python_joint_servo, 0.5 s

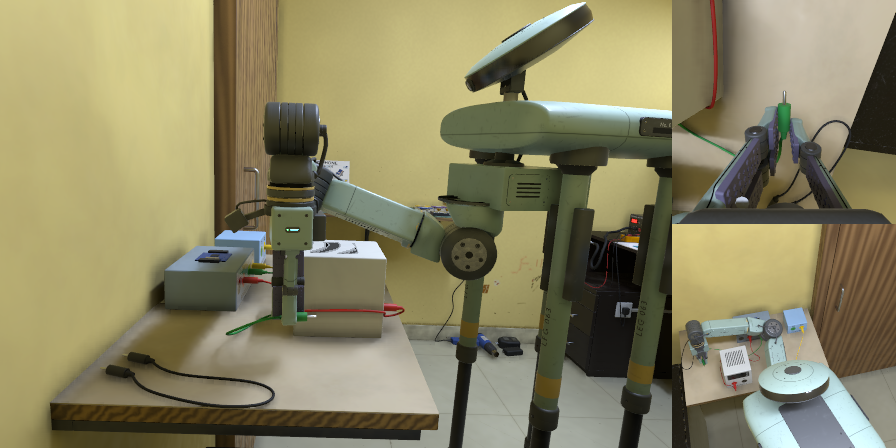R joints 26 107 -71 100 -69 104 86, 639 218 80, -1 1 -100, 10 100 1, 11. Torso joints 593. Base. Camera 747 804 307, -28 -95 -17, -96 27 4
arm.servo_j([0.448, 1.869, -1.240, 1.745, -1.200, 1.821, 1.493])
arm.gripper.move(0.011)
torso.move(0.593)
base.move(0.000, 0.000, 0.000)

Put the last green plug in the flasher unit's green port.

arm.servo_j([0.787, 1.885, -1.195, 1.829, -1.157, 1.835, 0.402])
arm.gripper.move(0.000)
